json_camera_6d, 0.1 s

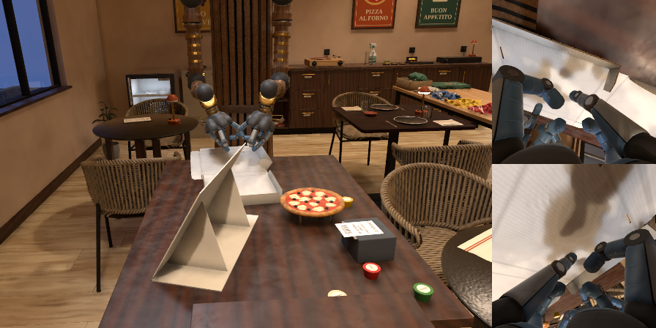R -86 -80 1869, 36 87 33, 93 -37 -4, 19, tips 0 -5 182, 34 0 132, 0 34 132, -35 -1 132. L 37 -74 1802, -23 89 39, 92 33 -21, 15, tips 0 1 178, 34 0 132, 0 -34 132, -34 0 132. Base. Camera 624, -2 -94 -33
{"right": {"position": [-0.086, -0.080, 1.869], "rotation": [-0.091, -0.323, 0.942, 0.927, -0.372, -0.038], "gripper": 0.019, "thumb": [0.000, -0.005, 0.182], "index": [0.034, 0.000, 0.132], "middle": [0.000, 0.034, 0.132], "ring": [-0.035, -0.001, 0.132]}, "left": {"position": [0.037, -0.074, 1.802], "rotation": [0.317, -0.310, 0.896, 0.920, 0.330, -0.211], "gripper": 0.015, "thumb": [0.000, 0.001, 0.178], "index": [0.034, 0.000, 0.132], "middle": [0.000, -0.034, 0.132], "ring": [-0.034, 0.000, 0.132]}, "base": [0.000, 0.000, 0.000]}

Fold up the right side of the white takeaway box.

{"right": {"position": [-0.137, -0.084, 1.880], "rotation": [-0.022, -0.335, 0.942, 0.928, -0.357, -0.105], "gripper": 0.015, "thumb": [0.000, -0.001, 0.180], "index": [0.034, 0.000, 0.132], "middle": [0.000, 0.034, 0.132], "ring": [-0.034, 0.000, 0.133]}, "left": {"position": [0.008, -0.078, 1.822], "rotation": [0.173, -0.320, 0.932, 0.949, 0.308, -0.070], "gripper": 0.015, "thumb": [0.000, 0.000, 0.179], "index": [0.034, 0.000, 0.132], "middle": [0.000, -0.034, 0.132], "ring": [-0.034, 0.000, 0.132]}, "base": [0.000, 0.000, 0.000]}
